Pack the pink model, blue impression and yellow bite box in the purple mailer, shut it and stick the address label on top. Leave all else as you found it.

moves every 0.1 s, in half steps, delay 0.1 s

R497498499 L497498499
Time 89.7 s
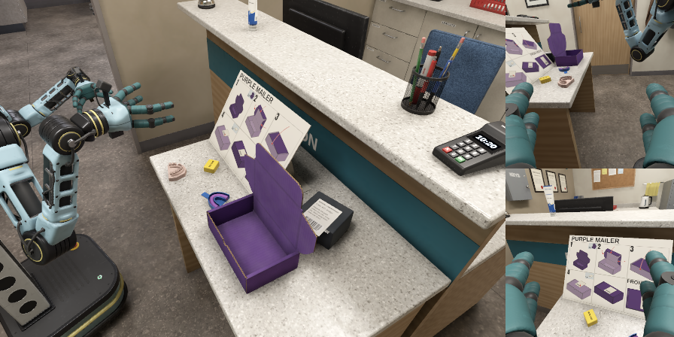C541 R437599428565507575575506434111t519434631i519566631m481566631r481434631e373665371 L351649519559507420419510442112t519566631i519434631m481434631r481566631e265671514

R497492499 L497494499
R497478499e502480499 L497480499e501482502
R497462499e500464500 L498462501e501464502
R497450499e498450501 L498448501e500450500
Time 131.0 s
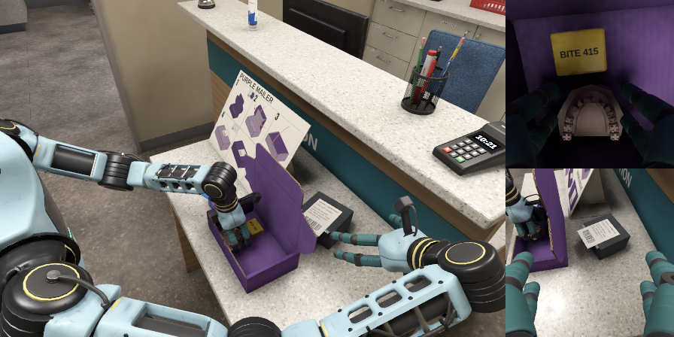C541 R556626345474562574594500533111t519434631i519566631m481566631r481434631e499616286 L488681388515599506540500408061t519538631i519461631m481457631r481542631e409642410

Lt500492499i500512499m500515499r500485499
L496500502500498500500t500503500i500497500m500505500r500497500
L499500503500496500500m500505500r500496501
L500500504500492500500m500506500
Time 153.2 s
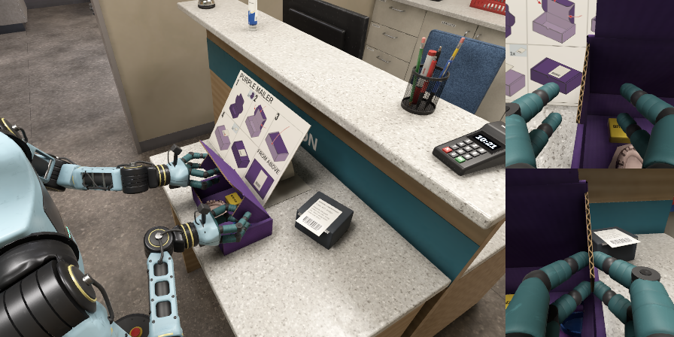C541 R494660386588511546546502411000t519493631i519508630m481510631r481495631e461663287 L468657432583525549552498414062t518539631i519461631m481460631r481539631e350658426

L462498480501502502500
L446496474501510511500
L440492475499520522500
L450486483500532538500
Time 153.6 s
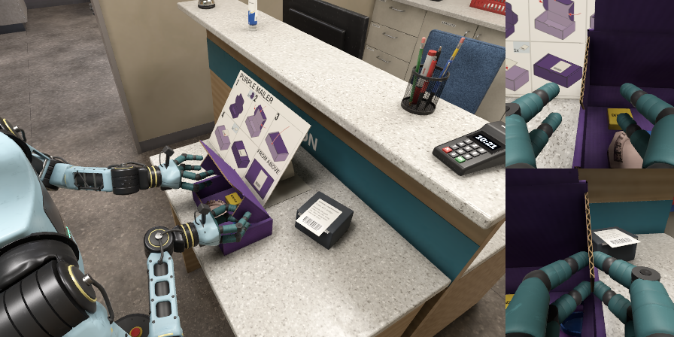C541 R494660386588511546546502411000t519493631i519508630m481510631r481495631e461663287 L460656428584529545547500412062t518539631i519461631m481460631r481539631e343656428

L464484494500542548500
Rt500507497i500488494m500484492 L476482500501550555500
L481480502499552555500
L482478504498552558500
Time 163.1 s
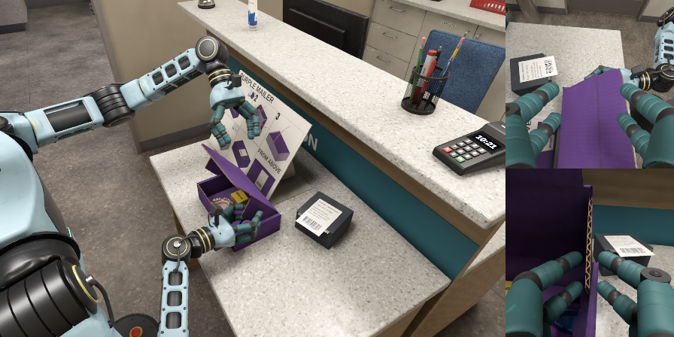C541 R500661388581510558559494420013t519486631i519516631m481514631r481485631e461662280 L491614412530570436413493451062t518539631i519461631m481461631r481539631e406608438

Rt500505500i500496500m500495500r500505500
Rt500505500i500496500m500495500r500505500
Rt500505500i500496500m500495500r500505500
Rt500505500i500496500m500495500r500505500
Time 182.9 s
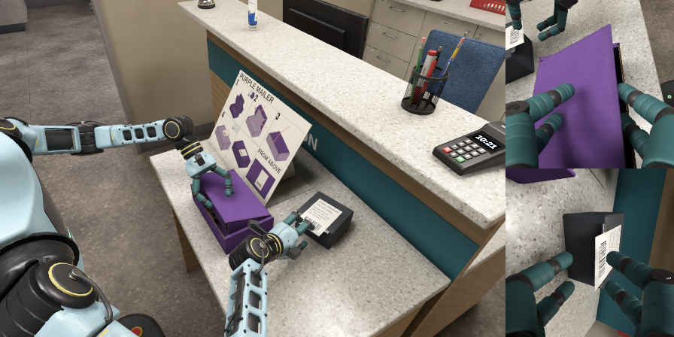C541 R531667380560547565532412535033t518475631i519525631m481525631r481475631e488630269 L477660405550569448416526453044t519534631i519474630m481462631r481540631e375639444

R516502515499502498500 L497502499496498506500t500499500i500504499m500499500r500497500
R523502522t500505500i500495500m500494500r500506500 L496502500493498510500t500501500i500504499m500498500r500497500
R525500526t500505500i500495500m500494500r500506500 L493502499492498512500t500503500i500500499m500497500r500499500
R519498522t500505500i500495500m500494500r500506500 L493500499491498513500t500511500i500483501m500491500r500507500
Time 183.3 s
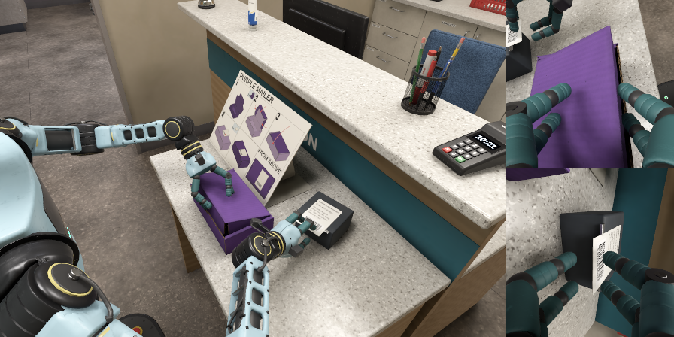C541 R534667382561547564532412535023t518480631i519520631m481519631r481481631e489632273 L476660405548569446415522452045t519536631i519475629m481458630r481544631e375639444

Rt500505500i500495500m500494500r500506500 L490500498491498515500t500513500i500479501m500488500r500511499
Rt500505500i500495500m500494500r500506500 L490504498489498518500t500510500i500481501m500488500r500507500
Rt500505500i500495500m500494500r500506500 L492506497487500524500i500488501m500490500r500501500
Rt500505500i500495500m500494500r500506500 L495510498484500527500
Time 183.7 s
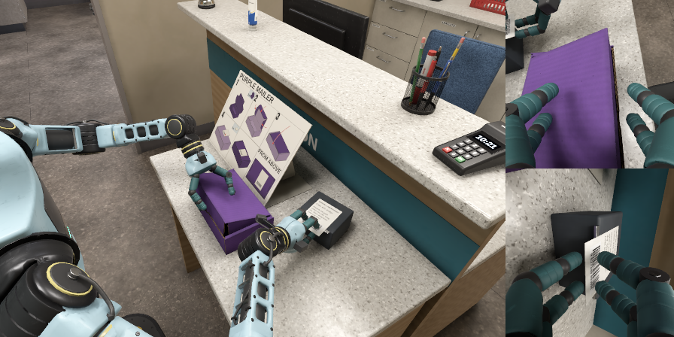C541 R536667384561547564532412535012t518486631i519514631m481512631r481487632e490633274 L475660404543570443414512450076t519548631i519456631m481446630r481552631e377638443

Rt500505500i500495500m500494500r500506500 L497514499484500527500m500498501
Rt500505500i500495500m500494499r500506499 L500514500487500524500m500501501
Rt500505500i500495500m500499499 L500512500489500518500m500502501r500499500
Rt500505500i500495500m500499499 L500510500493500514500m500504501
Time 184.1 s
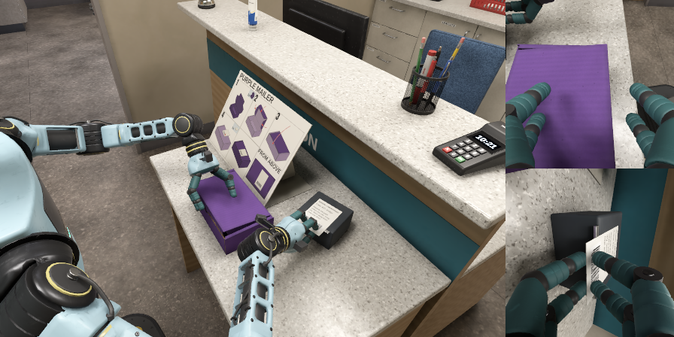C541 R536667384561547564532412535001t518492631i519509631m481508632r481492632e490633274 L474662404533570437413496450081t519549631i519452631m481442630r481549631e381638442

Rt500502499i500497499m500495498r500505498 L500510500m500505501
Rt500504497i500493496m500489496r500509496 L500508500m500507501
Rt500507495i500488493m500484493r500513493 Lm500508502
Ri500487493r500514493 Lm500509502
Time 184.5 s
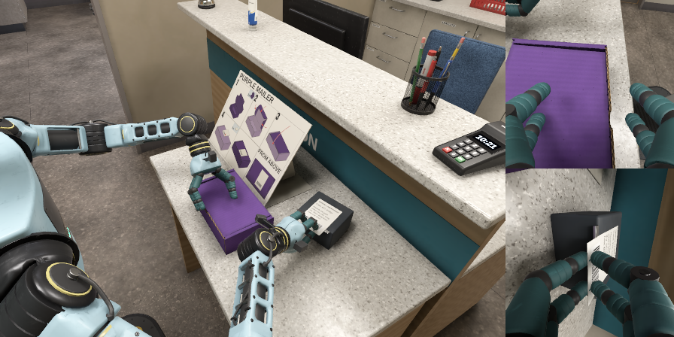C541 R536667384561547564531412535000t518493631i519508631m481508632r481493631e490633274 L474662404531570436414492450081t519549631i519452631m481442630r481549631e382638442

Ri500488494 Lm500510502
Rt500507497i500489495 Lm500511502
Lm500512502
Lm500513502
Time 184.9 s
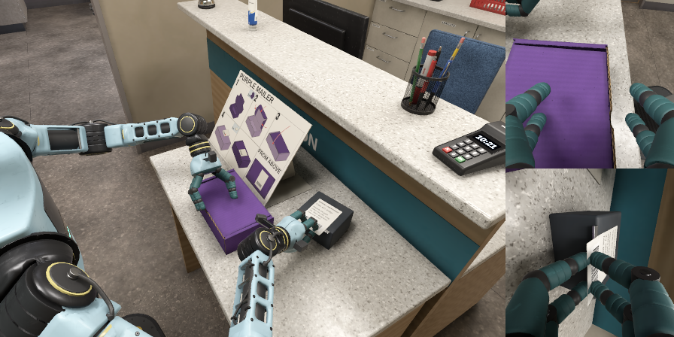C541 R536667385561547564531412534000t518494630i519507630m481507631r481494631e490633274 L474662404531570436414493450081t519549631i519452631m481443630r481549631e382638442

Lm500513502
R499498498 Lm500514502
R499490498e504484500 L497496497m500515502e502488499
R499474498e503468501 L497480497e502472499
R499454498e503452501 L497458499m500513501e504454500
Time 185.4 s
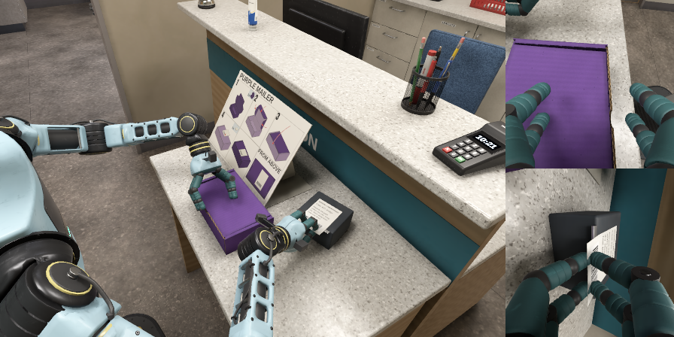C541 R536666385561547564531412535000t518494630i519507630m481506631r481494631e490631274 L474662404530570436414491450081t519549631i519452631m481453632r481549631e382636442

R497438499e503444501 L497438499m500501500e504444500
R495434498e503442501 L497434499m500496499e504442500
R496436500e501444502 L497436499m500494499e504444500
R498444501e501448502 L498444501e504446498
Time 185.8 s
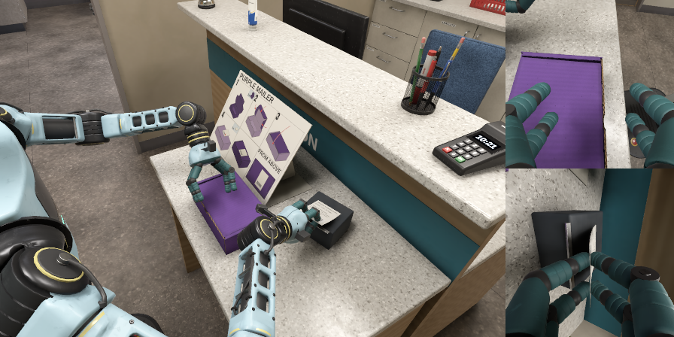C541 R536655384561547564532412535000t518495630i519507630m481506631r481495631e490621274 L474651404530570436414491450081t519549631i519452631m481454632r481549631e382626442

R500448500e499450503 L500450500e502448499
R498460501e499454503 L497460499e499452498
R497476499 L497476499e499468498
hold
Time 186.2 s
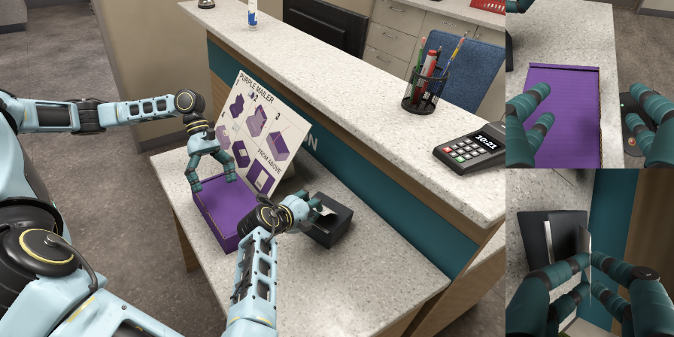C541 R536648384561547564532412535000t518495630i519507630m481506631r481495631e490613274 L474644404530570435414491450081t519549631i519452631m481452631r481549631e382618442

hold
Rt500505498m500485493
hold
hold
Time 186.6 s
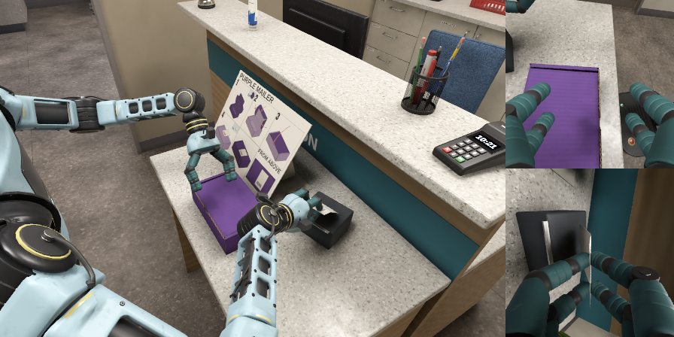C541 R536648384561547564532412535000t518495630i519507630m481506631r481495631e490613274 L474644404530570435414490450081t519549631i519452631m481452631r481549631e382618442

R478496504 L504504518500500496500t500493500i500505500m500506500r500494500
R455498508500502500500 L511512539499500494500t500487500i500511500m500512500r500488500
R423498516500504500500 L520522563498500490500t500487500i500511500m500512500
R402498521500506500500 L526528580497500488500t500488500i500511500m500512500r500488500
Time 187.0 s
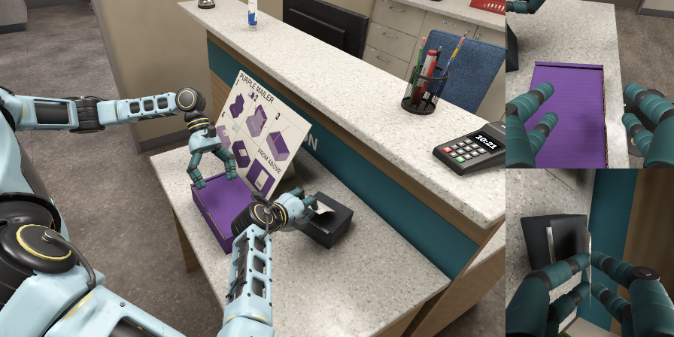C541 R530648385561547564532412534000t518495630i519507630m481506631r481495631e489614275 L476646409531569435413493450063t519538631i519459631m481460631r481541631e383618442

R387498523500506500500 L529532590498498486500t500488500i500511500m500512500r500488500
R381498524500506500500 L530532590498498486500t500488500i500512500m500512500r500488500
R378500526500508500500 L525528574499498487500t500488500i500512500m500512500r500488500
R377498530500510500500e474556563 L519522555500498491500t500488500i500513500m500512500r500488500
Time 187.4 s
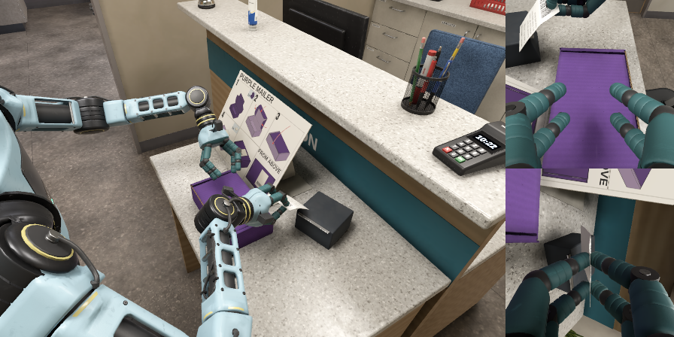C541 R511648389564547561533412533000t518495630i519507630m481506631r481495631e486622280 L481651424537565433413498450037t519524631i519471632m481473631r481528631e387617440

R379500538500516500500e467562586 L509512533t500490500i500513500m500512500r500487500
R383498547502522499500e457564608 Lt500495500i500506500m500506500r500494500
R391498555502526499500e445564624 Lt500497500i500506500m500506500r500494500
R401498557500528500500e438552628 Lt500498500i500505499m500504499r500496499
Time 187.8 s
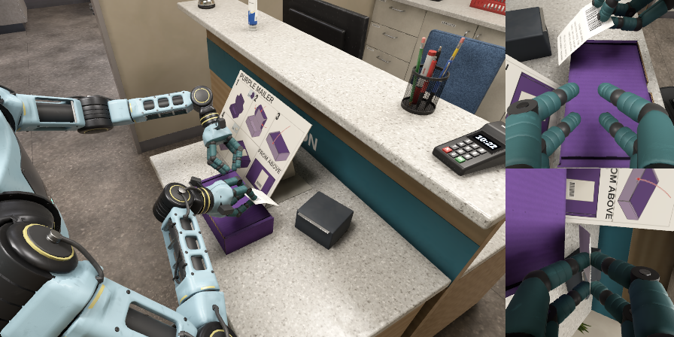C541 R491648396570547554537412529000t518495630i519507630m481506631r481495631e479633296 L483653428538564434413500450018t519516631i519482632m481483631r481518631e389616440

R420498550501526502500e443536610 Lt500494498i500510497m500509497r500491497
R441498538501520502500 L499498498t500498500i500504499m500503499r500496499
R465498520 Lt500501500i500500501m500499500r500500501
Li500497501r500502501
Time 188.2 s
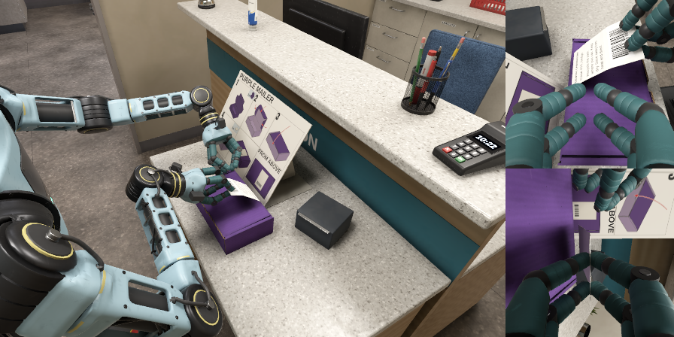C541 R480648404576547545541412524000t518495630i519507630m481506631r481495631e470638312 L483653429539564434414500450009t519513630i519488630m481488630r481512630e389616440

Lr500502501
Rt500504499i500490496m500484492 Lm500499501
hold
hold
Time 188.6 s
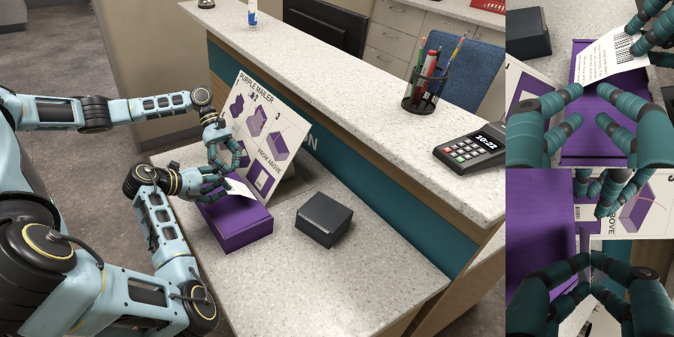C541 R480648404576547544541412524000t518494630i519507630m481506631r481494631e470638312 L483653429539564434414500450013t519515631i519485631m481485631r481514631e389616440

hold
hold
R501500497
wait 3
R497514499
R495530498 L500500496
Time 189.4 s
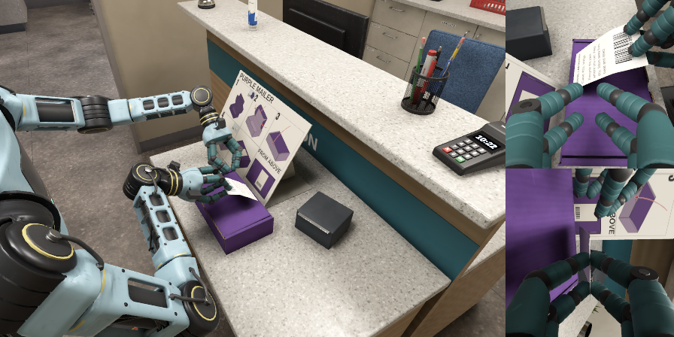C541 R480648404576547544541412524000t518494630i519506631m481506631r481494631e470638312 L483653429539564434414500450013t519515631i519485631m481485631r481514631e389616440

R491540495 L507502481
R486544493499498498500 L518506463
R482544491 L530510440501500497500
R479542488 L540514424
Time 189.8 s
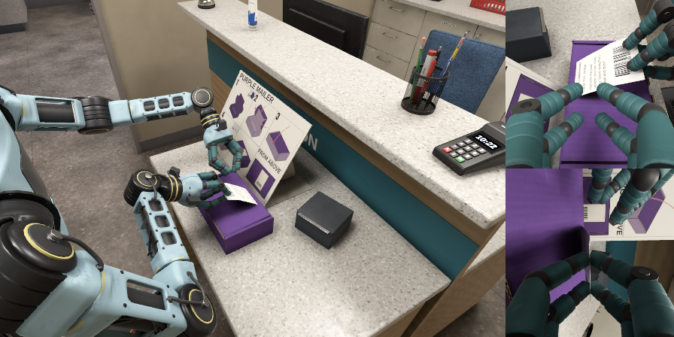C541 R478655403576547545540412524000t518494630i519506631m481506631r481494631e468640310 L485654425539564434414500450013t519515631i519485631m481485631r481514631e391617438

R481540487 L541516422501498497500
R481534487 L536520430
R487522491 L524526452
R493512494 L513532472
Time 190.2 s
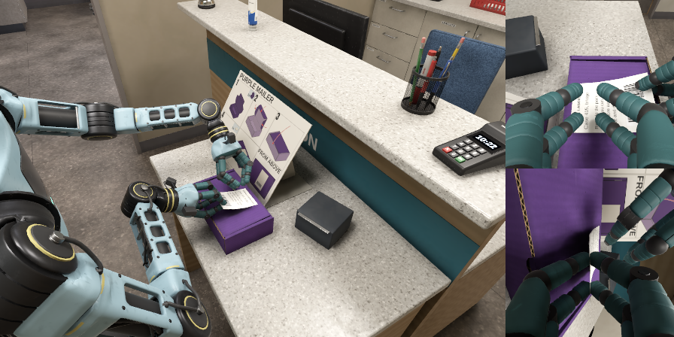C541 R475662401576547545540412524000t518494630i519506631m481506631r481494631e466641308 L492658412540564434414501449013t519515631i519485631m481485631r481514631e395619433

L506536489
L500534496
L497522499
L497510499
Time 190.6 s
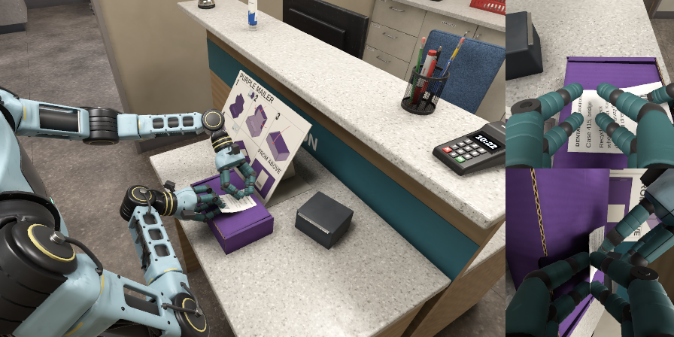C541 R475663401576547545540412524000t518494630i519506631m481506631r481494631e466641308 L493663411540564434414501449013t519515631i519485631m481486631r481514631e396620431

hold
hold
R500494500t500503499i500493497m500488494r500510496e507496506 L497510499r500502501
R503488501t500501500i500498499m500496498r500503499
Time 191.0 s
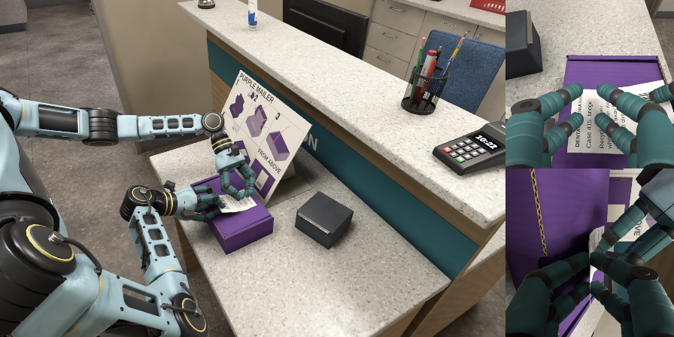C541 R475663401576547545540412524000t518494630i519506631m481506631r481494631e466641308 L493663411540564434414502449013t519515631i519485631m481486631r481514631e396620431

R505484502t500499500i500501500m500501500r500499500 L497512499
R506484504t500497500i500503500m500503500r500497500 L497514499
R505488502t500495500i500505500m500505500r500495500 Lr500502501
R503490503t500485500i500514500m500515500r500484500
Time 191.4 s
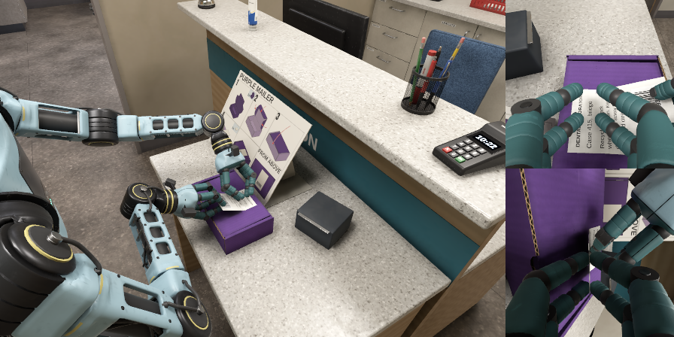C541 R476660402576547545540412524000t518492631i519508631m481508631r481492631e467640309 L493663411541564435414503449013t519515631i519485631m481486631r481514631e397620431

Rt500483500i500512500m500513500r500483499 Lr500502501
R500496500t500484499r500484498
Rt501489499i500504500r500489498 Lm500499501
Lr500503501
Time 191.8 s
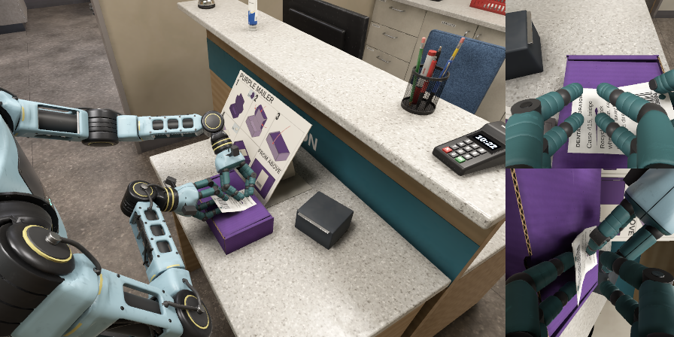C541 R476659402576547545540412524029t518475630i519520631m481520631r481475631e468640309 L493663411541564434414502449013t519515631i519485631m481486631r481514631e397620431

Rt500501500i500496499m500495498r500503499
R495498498t500508500i500491498m500489497r500512499
Rt500512499i500486496m500485495r500517497
R494500496i500489496
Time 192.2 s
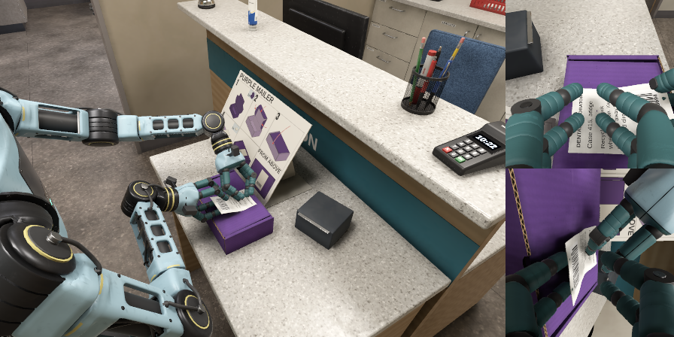C541 R476659402576547545540412524024t519476630i519516630m481515630r481477630e467640309 L493663411541564434414502449013t519515631i519485631m481486631r481514631e397620431

Rt500508498i500492497m500491497r500511497
R492498497t500504499i500497500m500497500r500506499 Lm500498502
R491498495t500501501i500501502m500501502r500502501 Lm500497502
Ri500503503m500503503r500499502
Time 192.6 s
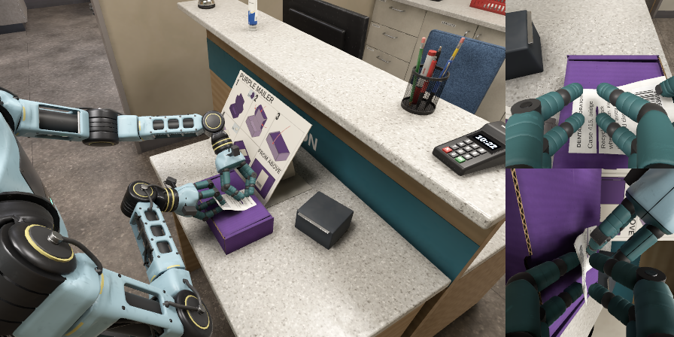C541 R476660402576547545540412524007t519484629i519507627m481506627r481486629e467641309 L493663411540564434414502449013t519515631i519485631m481487631r481515631e397620431

R489498496i500503502m500503502r500498501
Rm500502502 Lm500496502
R492498497
R491498495i500502501m500502501
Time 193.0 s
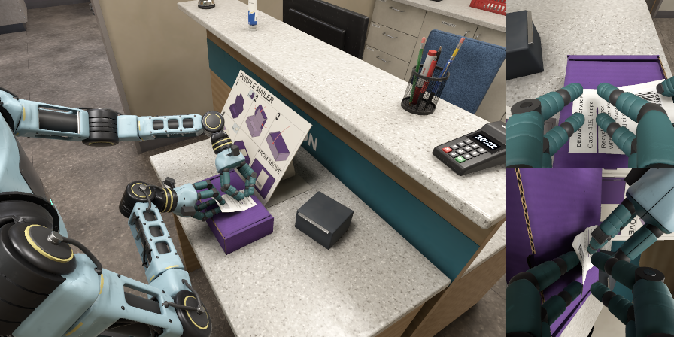C541 R475660401576547545540412524011t519482631i519510629m481509629r481483631e467641309 L493663411541564435414503449013t519515631i519485631m481487631r481515631e396621431

R491498495 Lm500495502
R489498496t500501500
R489498496
R489498496 Lr500501501
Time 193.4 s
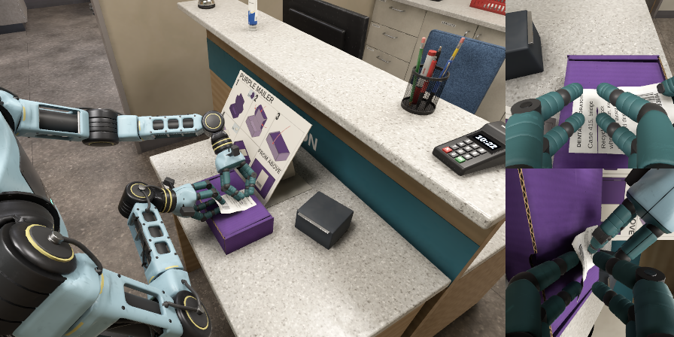C541 R475660401576547545540411524013t519482631i519511630m481510630r481482631e467641308 L493663411541564435414503449013t519515631i519485631m481487631r481515631e396621431

R489498494 Lm500494502r500501502
R489498494
R490498493t500496500i500510501m500511501r500497499
R490498493t500496500r500497499 Lm500494502
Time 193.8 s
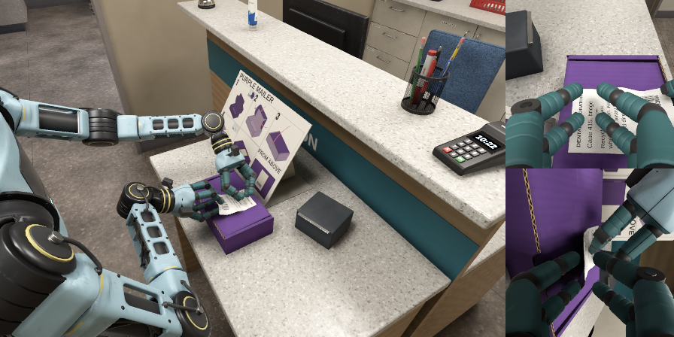C541 R474660401576546545540411524012t519483631i519511630m481510630r481481632e467641308 L493663411540564434414502449013t519515631i519485631m481486631r481514631e396621431

R490498493r500497499
R490500493
R496500495 Lr500503501
Rr500501500 Lm500495502r500504501
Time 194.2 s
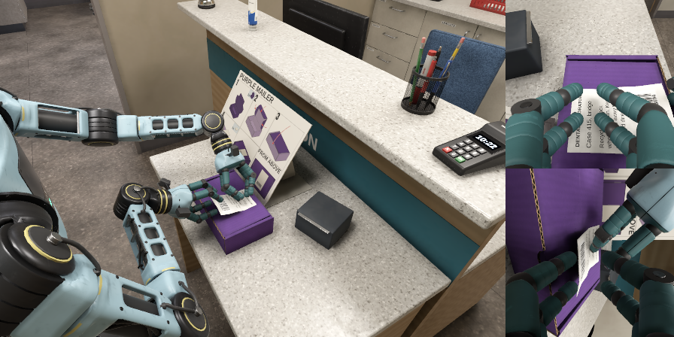C541 R472659400576547545540411524025t519479631i519521631m481521631r481478631e466641308 L493663411540564434414502449013t519515631i519485631m481485631r481513631e397620431

Rr500501500
Lm500495502r500504501
R500500500 Lr500504501
hold
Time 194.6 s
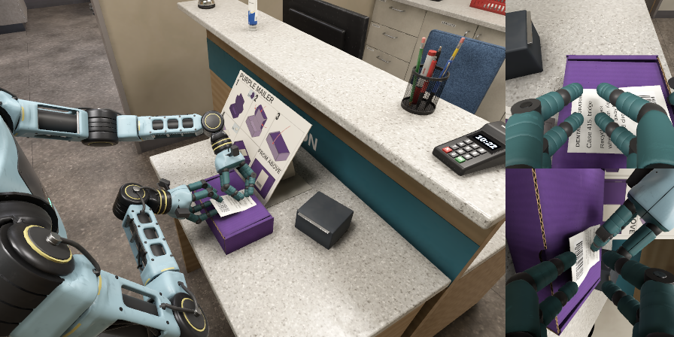C541 R472659400576547545540412524026t519479631i519521631m481521631r481479631e466641308 L493663411541564435414502449013t519515631i519485631m481486631r481514631e397620431

Lr500504501
Lr500505501
R501500502
hold
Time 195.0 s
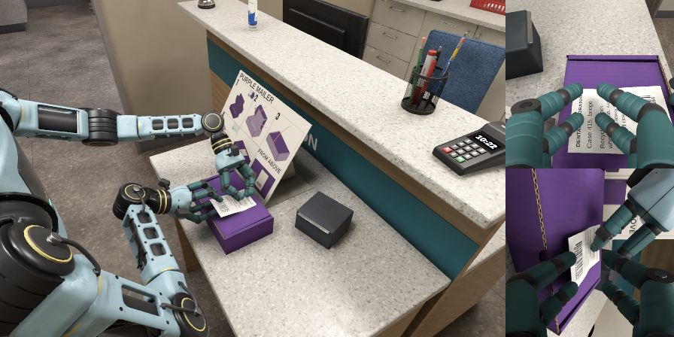C541 R472659400576547545540412524026t519479631i519521631m481521631r481479631e466641308 L493663411541564435414503449013t519515631i519485631m481486631r481514631e397620431

hold
hold
R484496490
R470492479 L497510499m500493503
R467482458 L492494497501500502500
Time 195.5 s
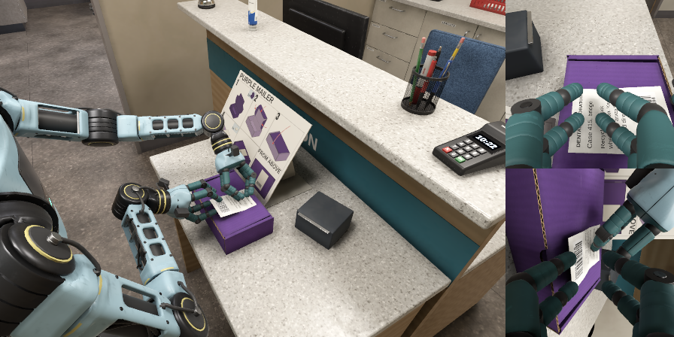C541 R470659398576547545540412524026t519479631i519521631m481521631r481479631e465642308 L493663411541564435414503449013t519515631i519485631m481486631r481514631e397620431

R479476439e509500463 L484478494503500501500e481498520
R500468423e525490444 L465474481
R518464415e534482431 L446480468m500500499r500499500
R531464411e536476421 L443500467m500504498r500497499
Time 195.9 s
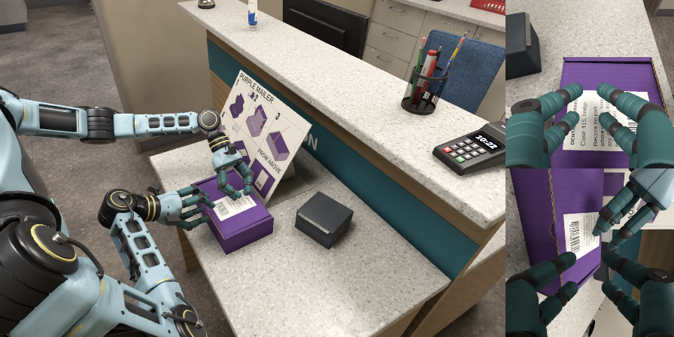C541 R469654387576547545540412524026t519479631i519521631m481521631r481479631e468641299 L489660409541565436414503449013t519515631i519485631m481480633r481518632e390622435

R535466413e536470420 L455518474m500505498
R531472428e528472432 L476530487
R524480447e520476449 L489534494
R514488469 L495524498r500499500
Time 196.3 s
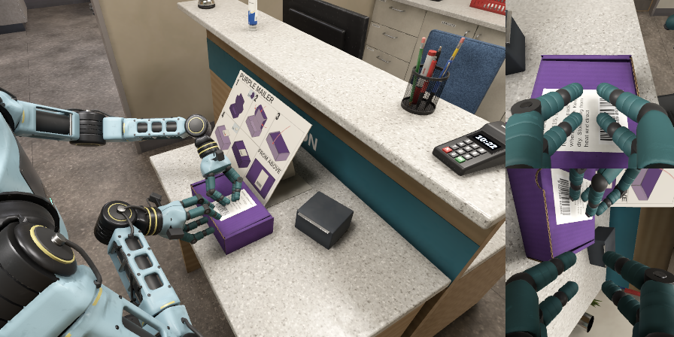C541 R474649374576547545540412524026t519479631i519521631m481521631r481479631e474636287 L484663405541565435414503449013t519515631i519485631m481485631r481515631e385625435

L495514498
L491500495m500501500
R503500501500502500500 L485486491500502500500m500502500
R500500500 L471486485
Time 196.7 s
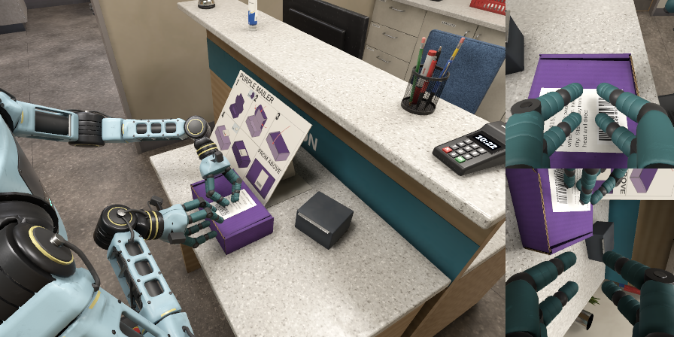C541 R476648373576547545540412524026t519479631i519521631m481521631r481479631e474635285 L482663405541565436414503449013t519515631i519485631m481484631r481514631e384625436

L463494477
L467512480500500500500
L481524487
L494522496
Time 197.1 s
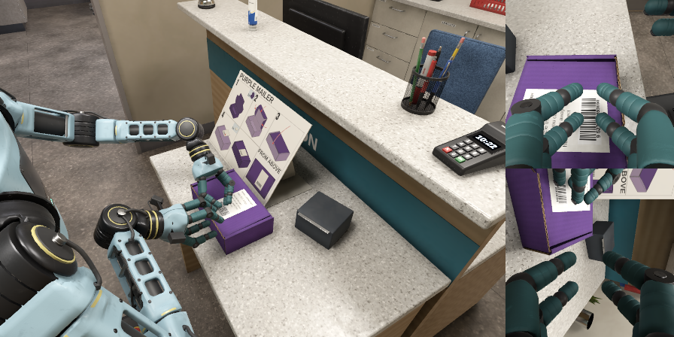C541 R475648373576547545540412524026t519479631i519521631m481521631r481479631e474636285 L478663402541564436414504449013t519515631i519485631m481486631r481514631e379627436

L497516499
hold
hold
L498496501t500512500i500488500m500486500r500515500
L495476503t500513500i500487500m500483499r500519500
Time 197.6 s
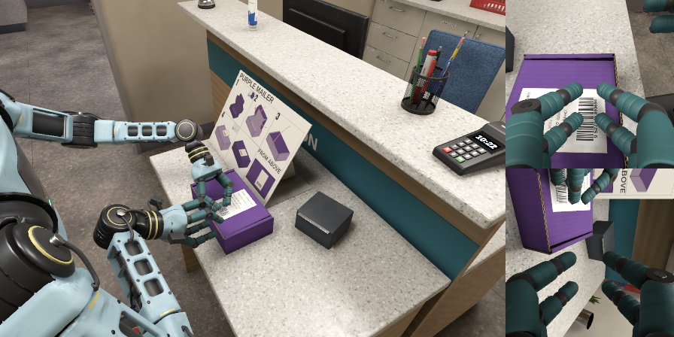C541 R475648372576547545540412524026t519479631i519521631m481521631r481479631e474635285 L477663402541564435414504449014t519515631i519485631m481485631r481514631e379627436

L476452515501492502500i500488500m500481499r500521500
L452432529500482500500m500491500r500510500
L422434549500472500500m500499500r500501500
L402442561499468498500m500503501r500496500
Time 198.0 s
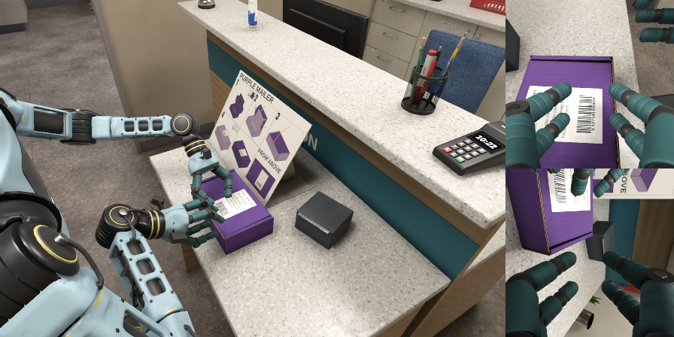C541 R476648373576547545540412524026t519479631i519521631m481521631r481479631e474636285 L471655406546565440419504442039t519527631i519472631m481469631r481532631e369625441

L395450568497464499500
L394454571498464501500e360444532
L400456566498466501500
L410460559498468501500
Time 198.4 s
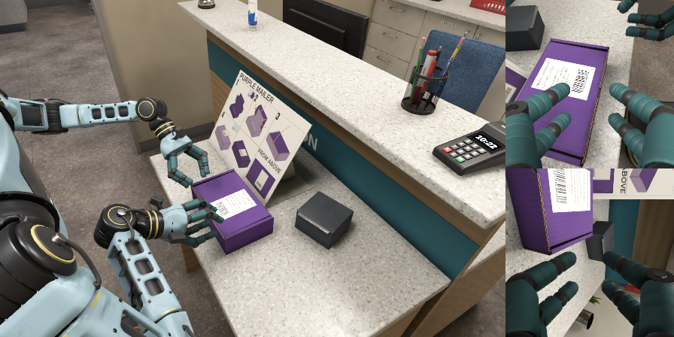C541 R475648373576547545540412524026t519479631i519521631m481521631r481479631e474636285 L456647417557565450431504427040t519528631i519472631m481471631r481529631e345617447

L428468544500476500500
L448478531500482500500
L473486517
L488494508
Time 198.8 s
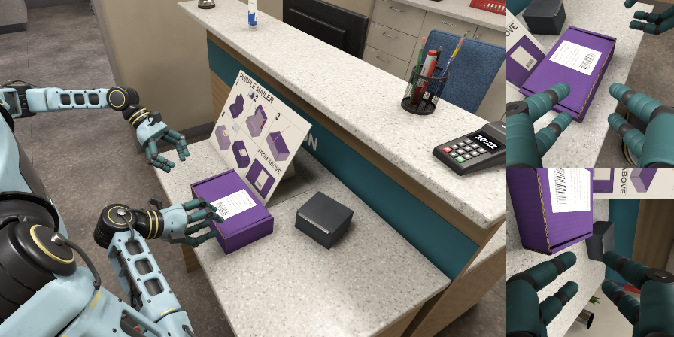C541 R475648373576547545540412524026t519479631i519521631m481521631r481479631e474636285 L444642425564564458443504418040t519528631i519472631m481472631r481529631e332606447

hold
hold
hold
hold
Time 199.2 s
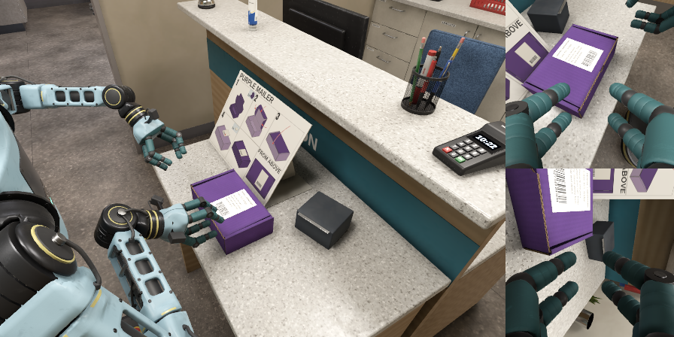C541 R475648373576547545540412524026t519479631i519521631m481521631r481479631e474636285 L443642425564564459443504418040t519528631i519472631m481472631r481529631e331606447

hold
hold
hold
hold
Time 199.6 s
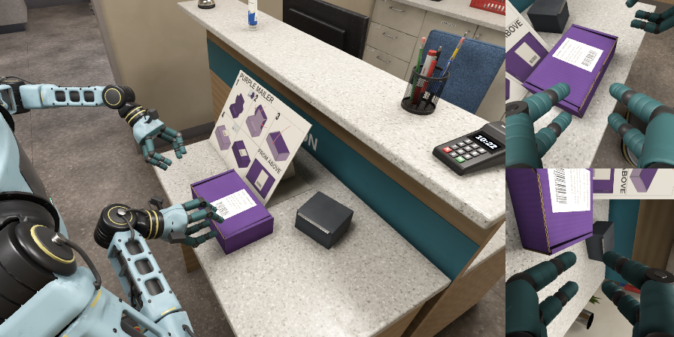C541 R475648373576547545540412524026t519479631i519521631m481521631r481479631e474636285 L443642425564564459443504418040t519528631i519472631m481472631r481529631e331606447

hold
hold
hold
hold
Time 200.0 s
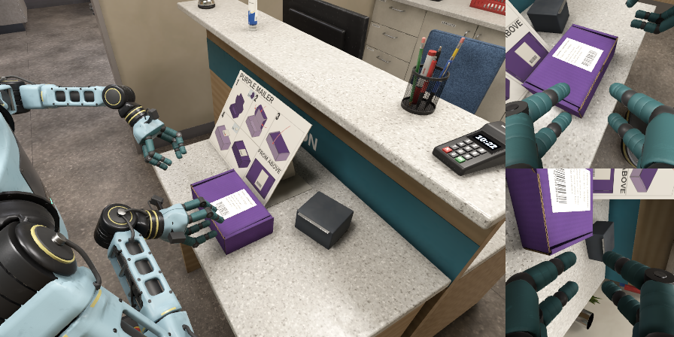C541 R475648373576547545540412524026t519479631i519521631m481521631r481479631e474636285 L443642425564564459443504418040t519528631i519472631m481472631r481529631e331606447

done
